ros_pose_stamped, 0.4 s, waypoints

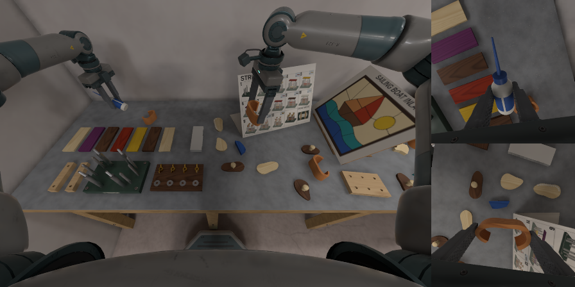R 581 -156 218, 0 0 -100, 99 14 0, 106. L 731 497 139, 0 0 -100, 97 -23 0, 37. Base. Head 0 52. Camera 132 1 580, 62 0 -79, 0 -100 0
right_pose: {position: {x: 0.5809, y: -0.1564, z: 0.2178}, orientation: {x: -0.656, y: -0.755, z: -0.002, w: 0.001}}
right_gripper: {position: 0.1061}
left_pose: {position: {x: 0.7308, y: 0.4966, z: 0.1386}, orientation: {x: 0.785, y: 0.619, z: -0.003, w: 0.000}}
left_gripper: {position: 0.0367}
base: {forward: 0.0000, left: 0.0000, turn_left: 0.000}
head: {pan: 0.000, tilt: 0.902}

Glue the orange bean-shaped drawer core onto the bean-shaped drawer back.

right_pose: {position: {x: 0.6303, y: -0.0752, z: 0.2064}, orientation: {x: -0.661, y: -0.750, z: 0.001, w: -0.001}}
right_gripper: {position: 0.0962}
left_pose: {position: {x: 0.7309, y: 0.4968, z: 0.1387}, orientation: {x: 0.785, y: 0.619, z: -0.003, w: 0.000}}
left_gripper: {position: 0.0267}
base: {forward: -0.0001, left: 0.0000, turn_left: 0.000}
